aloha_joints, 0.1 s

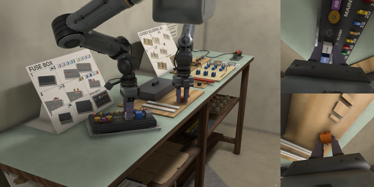R joints 29 76 -116 121 -6 -43 -24, 74 -340 28, 0 1 -100, -83 -55 -1, 27. L joints 61 9 -116 106 -69 -36 44, 216 19 72, 0 0 -100, 60 -80 0, 36. Torso joints 630. Base. Camera -314 1338 649, 32 -89 -33, -94 -34 1
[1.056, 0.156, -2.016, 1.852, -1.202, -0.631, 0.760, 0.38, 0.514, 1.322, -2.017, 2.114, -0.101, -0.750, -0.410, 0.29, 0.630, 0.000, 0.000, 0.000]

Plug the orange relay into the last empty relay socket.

[1.085, 0.177, -2.006, 1.904, -1.207, -0.620, 0.727, 0.38, 0.532, 1.339, -2.008, 2.151, -0.141, -0.760, -0.433, 0.24, 0.630, 0.000, 0.000, 0.000]
